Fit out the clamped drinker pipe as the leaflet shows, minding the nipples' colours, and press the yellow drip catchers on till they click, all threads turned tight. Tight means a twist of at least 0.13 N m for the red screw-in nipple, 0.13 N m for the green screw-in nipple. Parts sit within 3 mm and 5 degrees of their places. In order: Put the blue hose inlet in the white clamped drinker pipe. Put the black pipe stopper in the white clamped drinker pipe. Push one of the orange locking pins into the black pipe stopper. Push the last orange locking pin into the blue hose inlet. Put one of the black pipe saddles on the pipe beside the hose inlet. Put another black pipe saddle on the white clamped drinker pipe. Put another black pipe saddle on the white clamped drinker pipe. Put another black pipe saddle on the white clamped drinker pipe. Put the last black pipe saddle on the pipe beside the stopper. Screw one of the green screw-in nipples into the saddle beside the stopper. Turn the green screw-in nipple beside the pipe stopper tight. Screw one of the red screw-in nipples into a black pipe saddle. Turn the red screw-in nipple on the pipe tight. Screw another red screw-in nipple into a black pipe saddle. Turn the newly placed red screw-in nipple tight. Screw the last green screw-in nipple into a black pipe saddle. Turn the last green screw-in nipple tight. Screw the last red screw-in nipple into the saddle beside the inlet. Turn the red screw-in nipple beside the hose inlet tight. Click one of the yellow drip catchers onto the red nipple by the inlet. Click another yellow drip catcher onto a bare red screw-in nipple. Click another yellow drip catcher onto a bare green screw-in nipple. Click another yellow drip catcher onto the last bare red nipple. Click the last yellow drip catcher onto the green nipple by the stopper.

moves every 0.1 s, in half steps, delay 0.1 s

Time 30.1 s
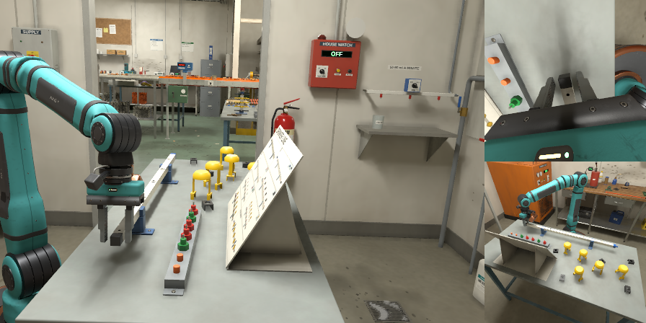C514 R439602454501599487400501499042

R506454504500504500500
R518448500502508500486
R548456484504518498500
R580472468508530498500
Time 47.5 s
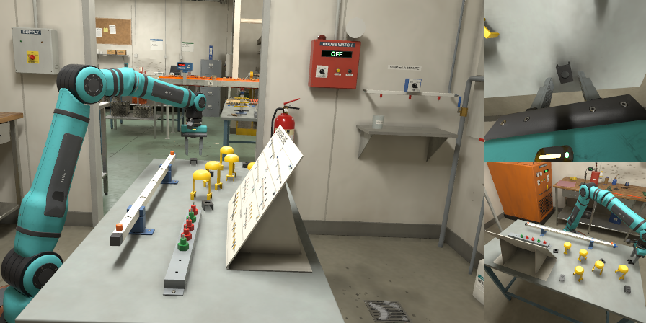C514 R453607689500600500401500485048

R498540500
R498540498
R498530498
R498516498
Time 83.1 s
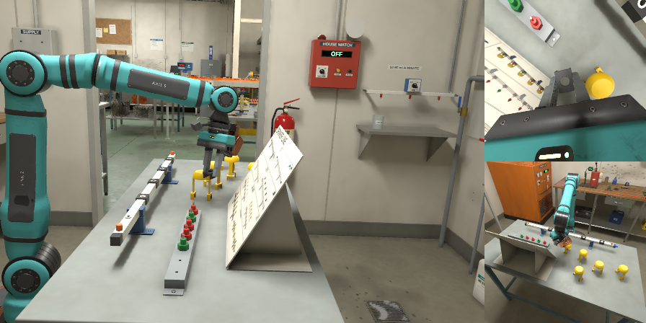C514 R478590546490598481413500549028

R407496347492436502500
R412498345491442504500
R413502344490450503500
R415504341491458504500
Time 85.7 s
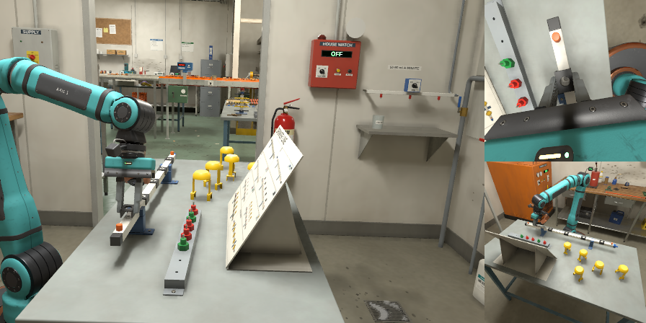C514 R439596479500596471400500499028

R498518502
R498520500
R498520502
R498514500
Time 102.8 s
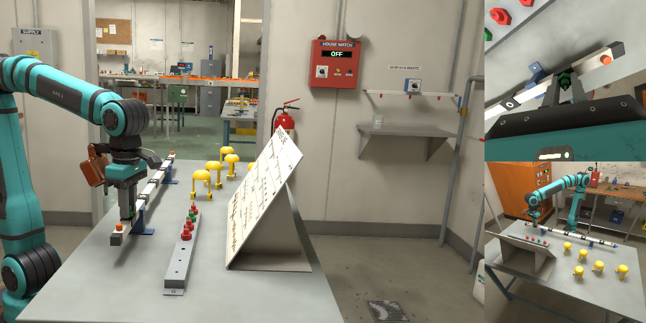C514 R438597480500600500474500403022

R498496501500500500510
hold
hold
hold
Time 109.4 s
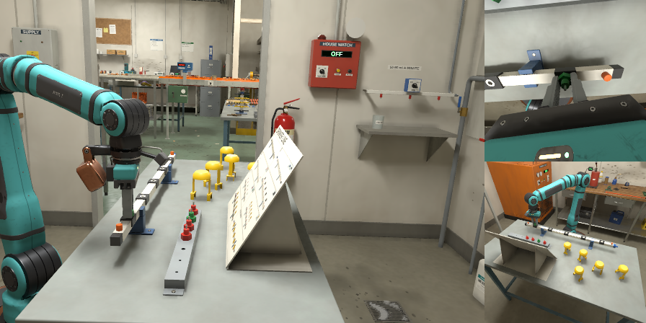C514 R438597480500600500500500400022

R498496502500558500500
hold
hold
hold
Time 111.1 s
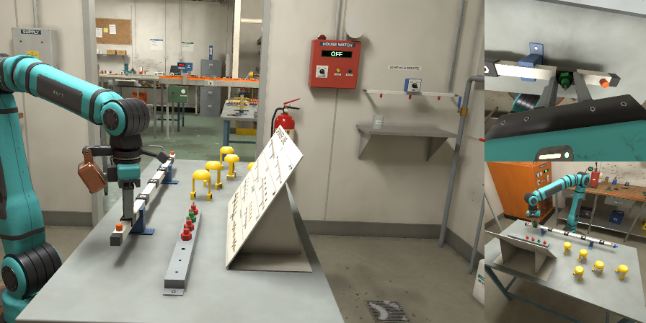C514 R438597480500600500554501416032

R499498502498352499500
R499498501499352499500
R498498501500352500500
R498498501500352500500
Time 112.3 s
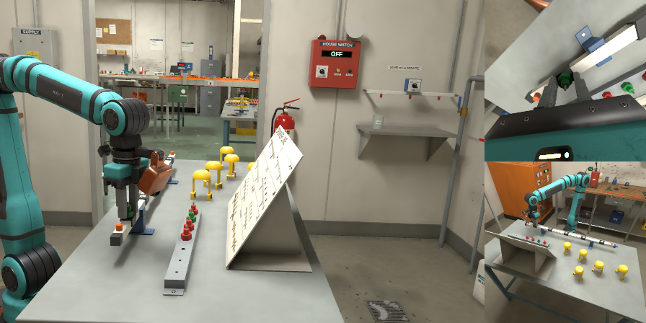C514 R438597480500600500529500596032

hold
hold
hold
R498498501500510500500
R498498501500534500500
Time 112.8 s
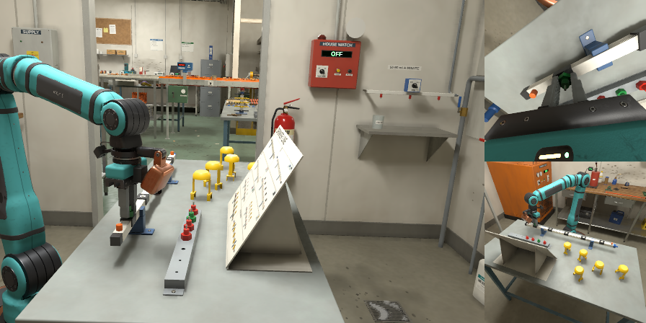C514 R438597480500600500525500597022

R498498501500564500500
R498498501500596500500
R498496501500620500500
R498496501500632500500
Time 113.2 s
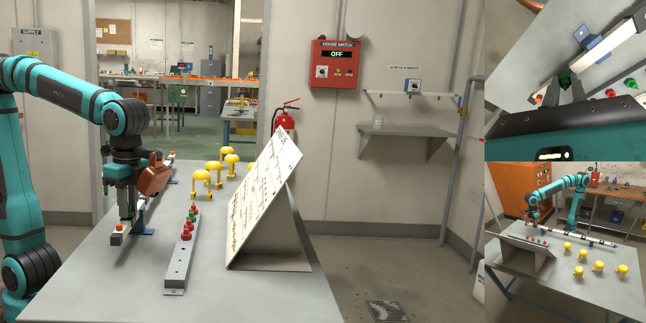C514 R438597480500600500558500581022

R498496501500636500500
R499496502500638500500
R499496502500638500500
R498496501500638500500
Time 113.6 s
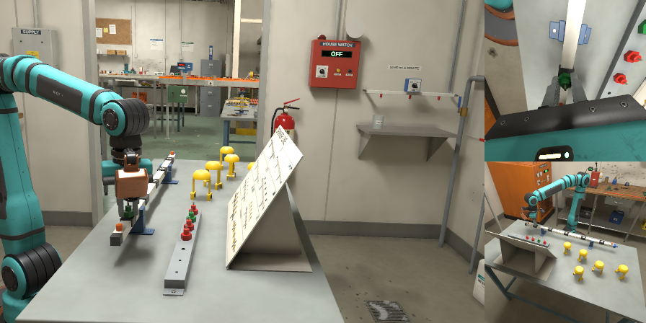C514 R438597480500600500598500519022

R498496502500638500500
R498496502500638500500
R498496501500638500500
R498496501500638500500
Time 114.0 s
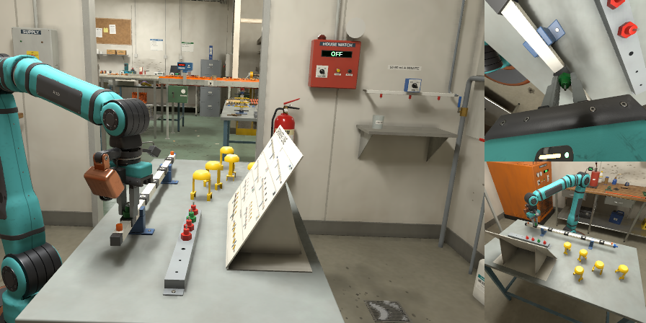C514 R438597480500600500583500445022

R498496501500632500500
R499496502500616500500
R499496502500590500500
R497496501500556500500
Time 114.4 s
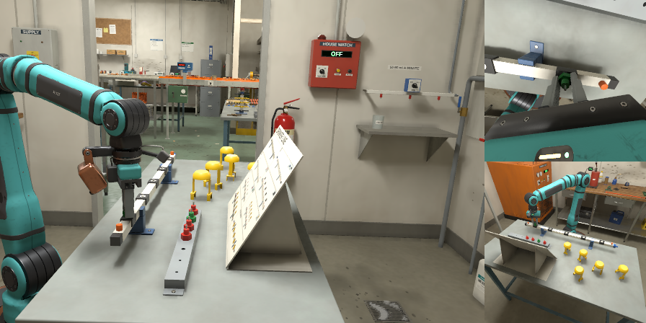C514 R438597480500600500528500404022

hold
hold
hold
hold
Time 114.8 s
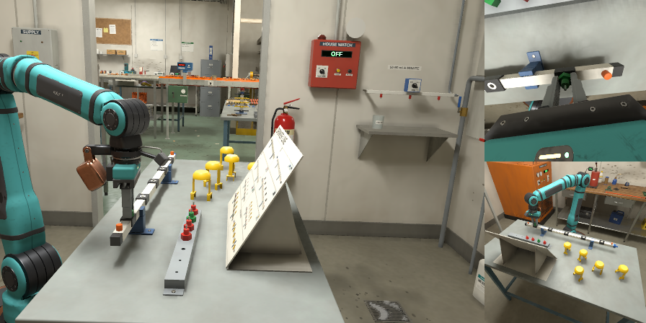C514 R438597480500600500512500401022

R498496502500504500514
hold
hold
hold
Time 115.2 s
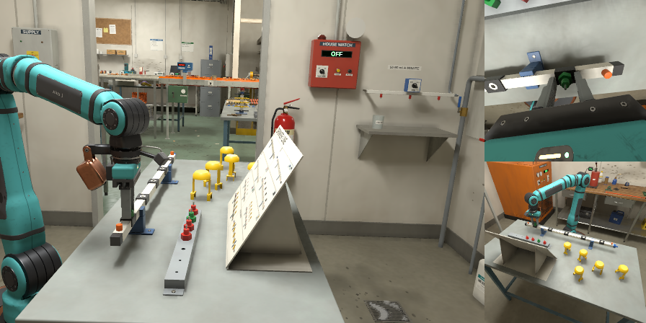C514 R438597480500600500510500401036

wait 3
R498486500
R498472500
R500454500500498500500
R502444502500492500500
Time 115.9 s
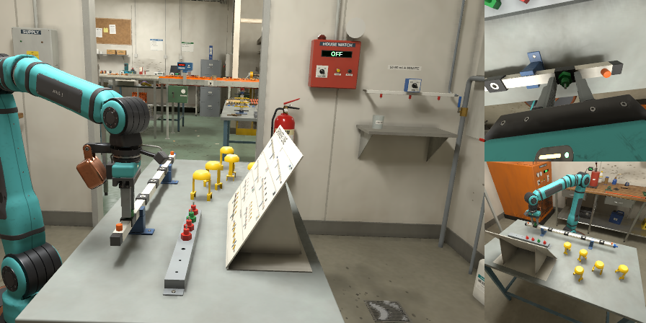C514 R438594479500600500510500400036

R516448502500474500500
R534458500500454500500
R555478500500426500500
R570494499500402500500
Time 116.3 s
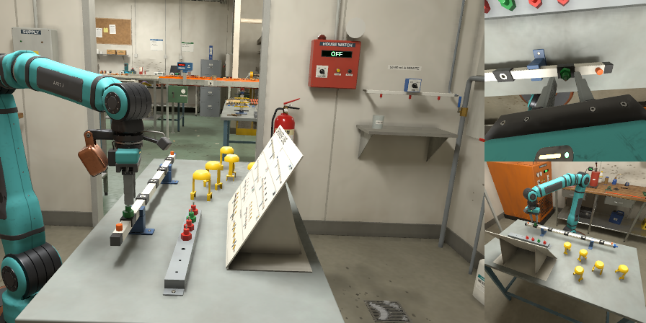C514 R442587480500600500525500403036

R574506499500382500500
R574512499500374500500
R572518500500370500500
R569520500501370499500
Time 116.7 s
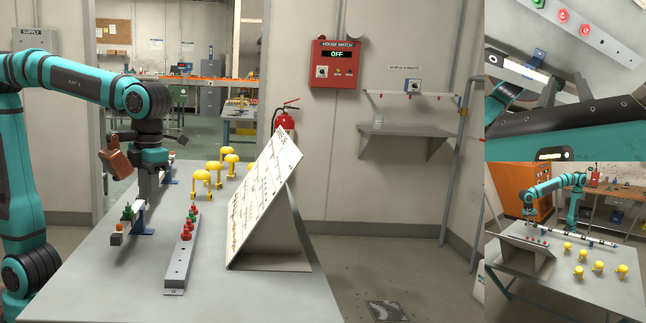C514 R454588479499600500578500438036

R569526500502370499500
R569528499501372497500
R567534499500380498500
R562538500500394498500
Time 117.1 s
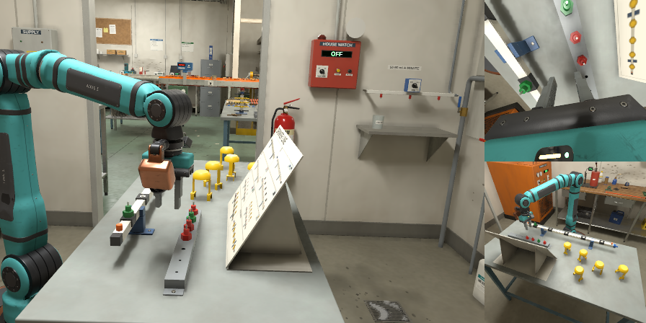C514 R465592479500600500600500505036

R546538500500420500500
R531534501500444500500
R514522502
R506512501499486497500
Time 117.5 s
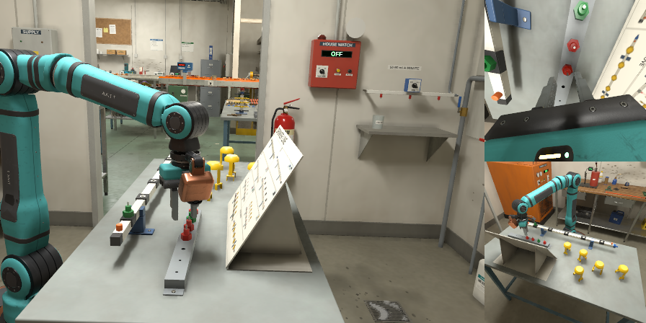C514 R473598479499600500588501548036

R500502500
hold
R497498501500500500500
hold
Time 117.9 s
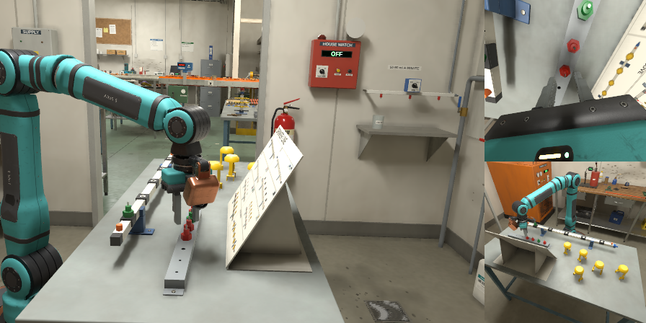C514 R473599479500600500586500551036

R499502502
R499512502
R497526501500502500500
R497542501
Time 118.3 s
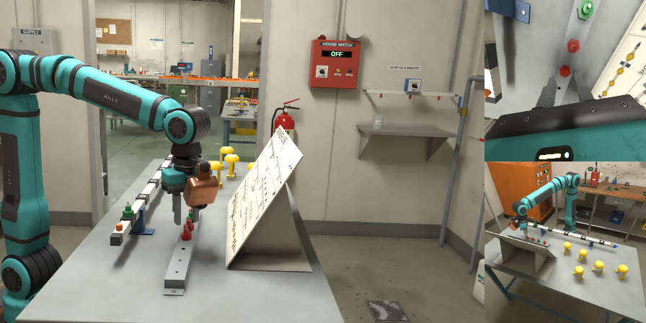C514 R474600479500600500586500551036

R497550501
R499544502
R497532501
R499516502
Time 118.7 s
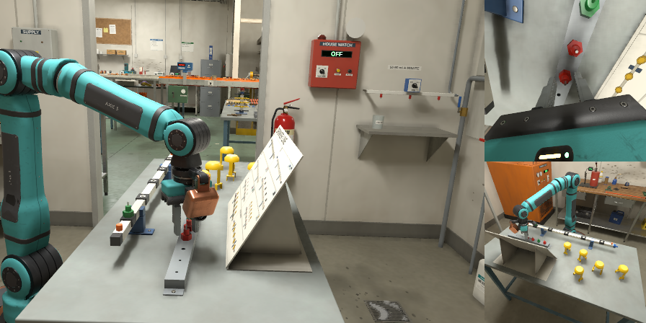C514 R473608479500600500586500551036

R497506501500500500464
hold
hold
hold
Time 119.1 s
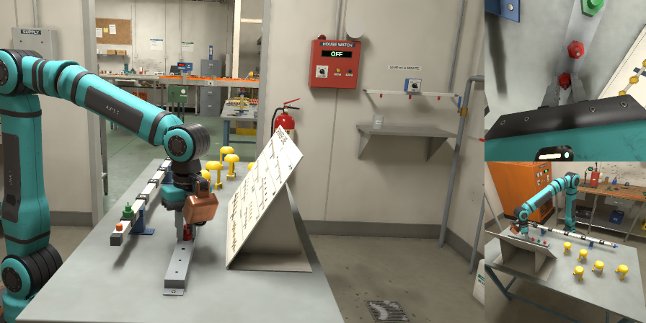C514 R473610479500600500586500551022

R499494502
R499482502
R498464503500496500500
R497444510500486500500
R490430524500468500500
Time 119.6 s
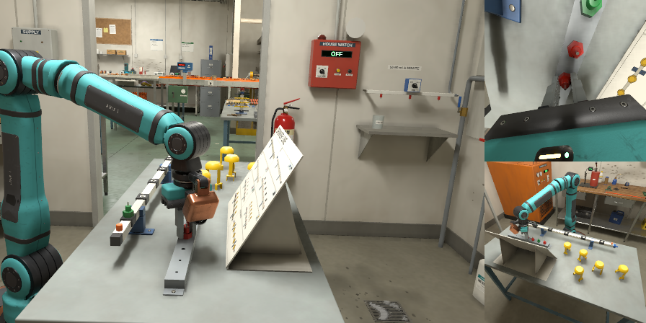C514 R473607479500600500586500552022

R481424554500444500500
R471428582500420500500
R465438605500400500500
R462452616501386499500
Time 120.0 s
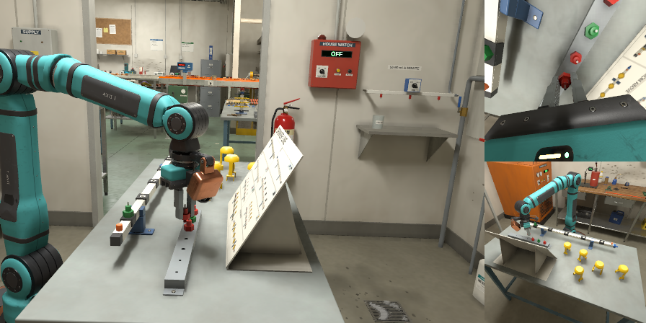C514 R471595488500600500565501576022

R461464616503378500500
R462474611503376501500
R464480607502374501500
R466484603502374500500
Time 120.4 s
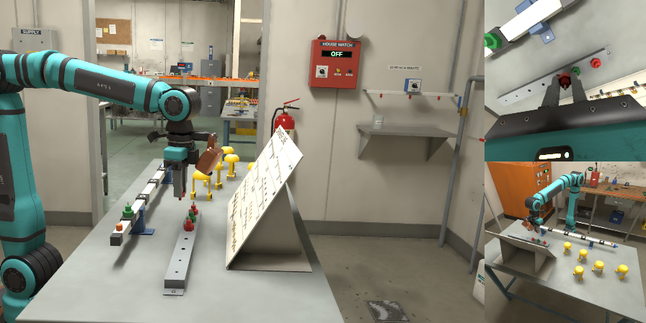C514 R465590506500600499504501600022

R467486600502374500500
R467490597502376500500
R468492595502376501500
R469494594502374501500
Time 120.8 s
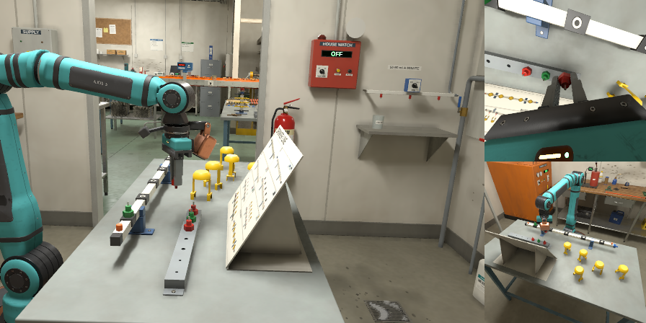C514 R460588522500600499438500579022

R469494594500374500500
R468494594500374500500
R467496595502374499500
R467496595502374501500
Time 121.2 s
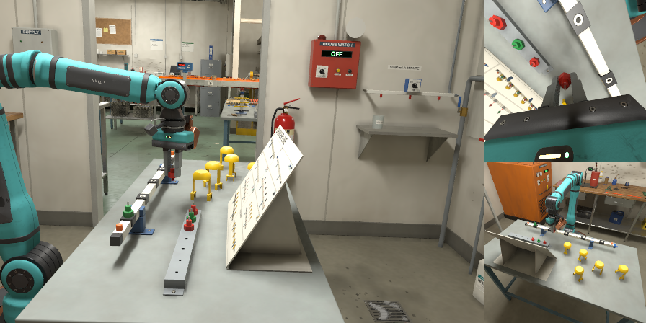C514 R455587537500600499402500520022

R468498596502374502500
R467498598502374502500
R467500601502374500500
R464500604502374501500
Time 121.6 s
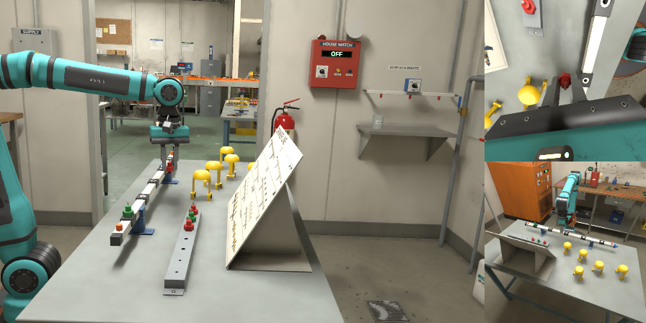C514 R449587554500600499417500444022

R463502611500376500500
R462506616500376500500
R460508622501380502500
R457512623501388502500
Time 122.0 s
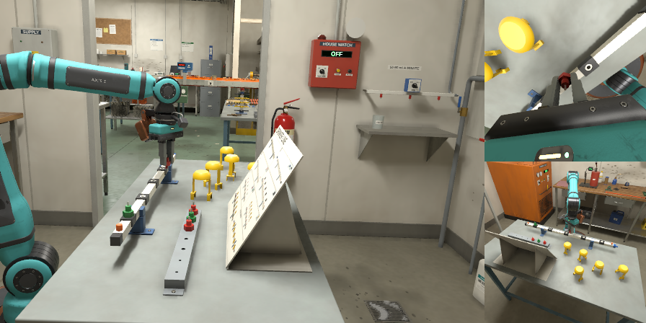C514 R444587570501600499464499407022

R460514615502404501500
R466518599502424500500
R475520572502448500500
R484518546502468500500
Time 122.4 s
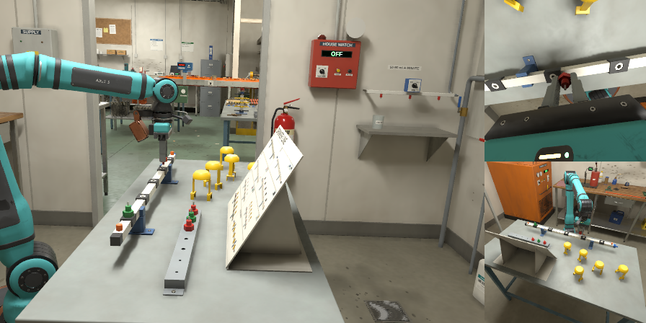C514 R438589588501600500516500401022

R491512523
hold
R497500503500498500500
hold
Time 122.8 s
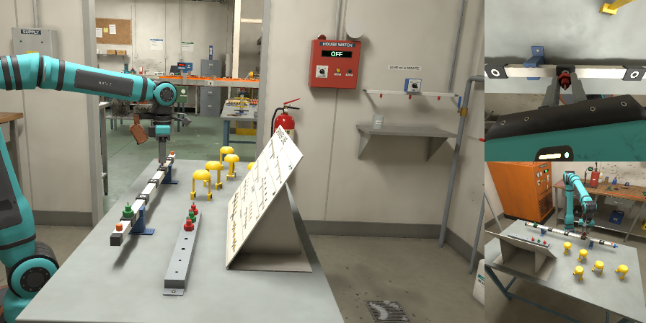C514 R437592592500600500526500403022

hold
R498504499
R499512498
R499516498
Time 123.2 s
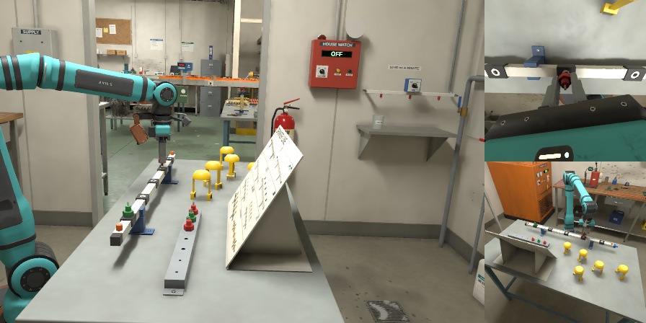C514 R437592592500600500526500403022

R498518499
R498516499
R498516499500504500500
R498512499500528500500
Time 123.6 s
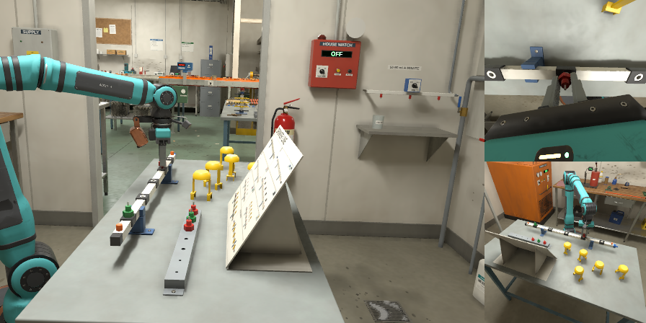C514 R437595592500600500526500403022

R498506499500560500500
R498502500500596500500
R498502500500622500500
R498502500500638500500
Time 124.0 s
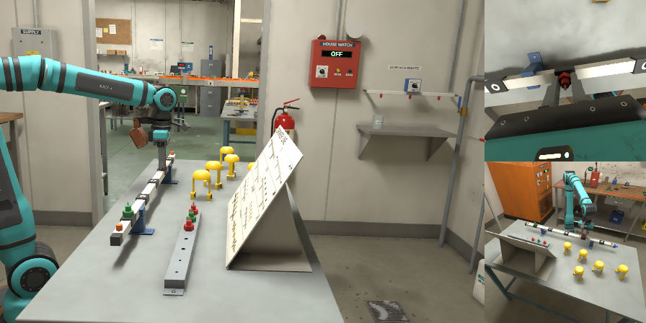C514 R437596592500600500492500400022

R498502500500646500500
R498502501500648500500
R498502501500648500500
R499502501500648500500
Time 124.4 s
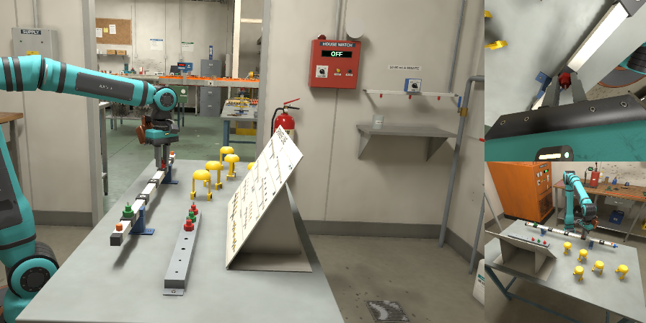C514 R437596592500600500423500436022

R497502501500648500500
R497502501500648500500
R498502502500648500500
R498502502500648500500
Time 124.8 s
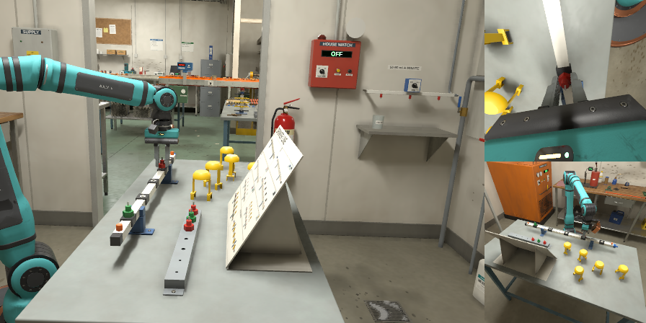C514 R437596592500600500401500513022

R499502502500648500500
R497502503500648500500
R498502504500646500500
R497502503500646500500
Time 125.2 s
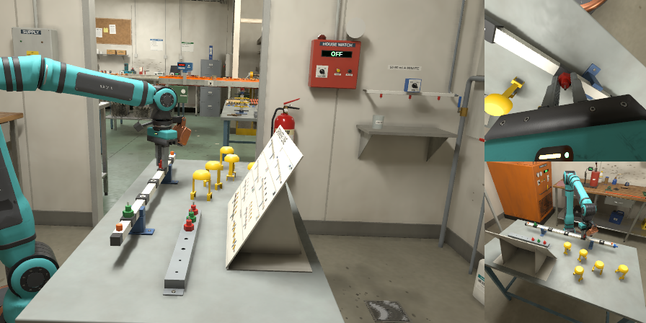C514 R437596592500600500450500587022

R498502503500648500500
R499502504500648500500
R500500504500648500500
R500500502500648500500
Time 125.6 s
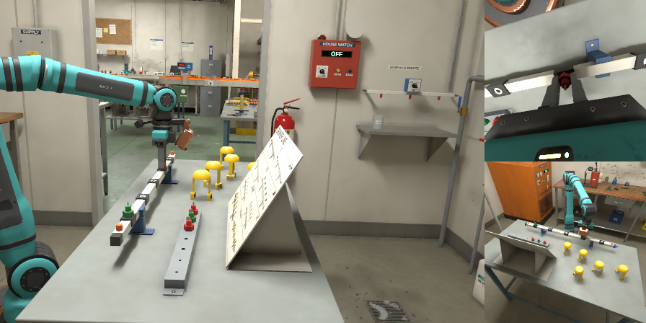C514 R437596592500600500519500598022

R499500502500648500500
R499500503500648500500
R500500503500648500500
R500500503500648500500
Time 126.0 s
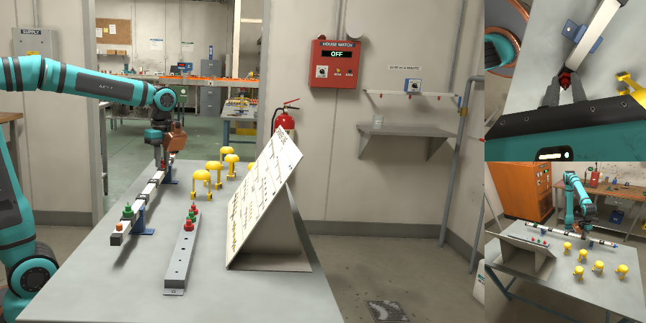C514 R437596592500600500585500553022

R499500502500648500500
R500500502500646500500
R500500502500634500500
R500500502500616500500
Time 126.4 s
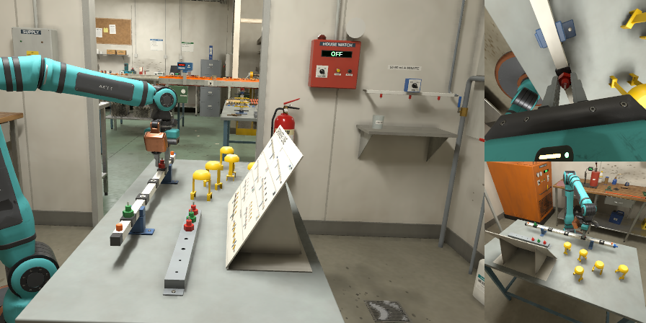C514 R437596592500600500597500474022

R499500503500580500500
hold
R500500503500518500500
hold
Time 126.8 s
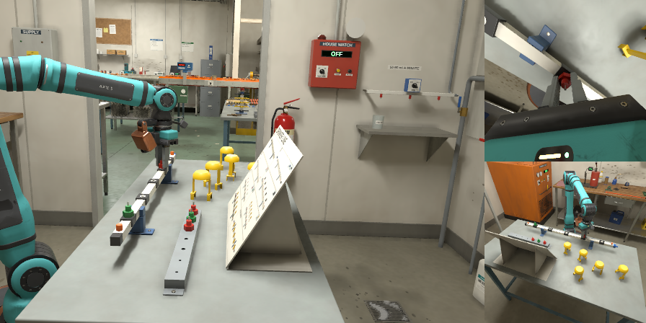C514 R437596592500600500577500436022

hold
hold
R498500501500500500510
hold
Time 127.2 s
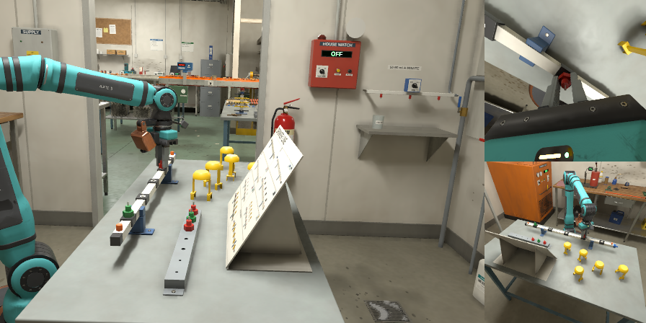C514 R437596592500600500576500435022

R498500501
hold
R497498500502490499500
R497500500500464500500
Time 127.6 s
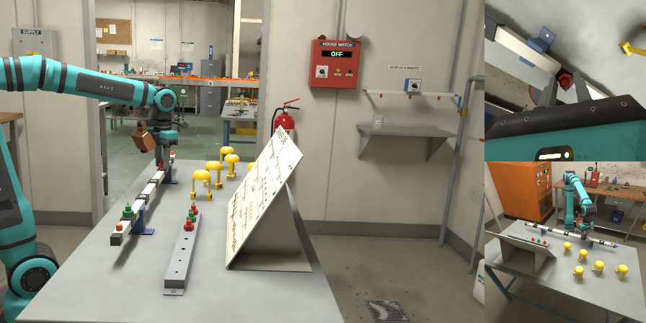C514 R437596592500600500576500435032

R497500500500430500500
R497500500500396500500
R497500499500372500500
R497498499500360500500
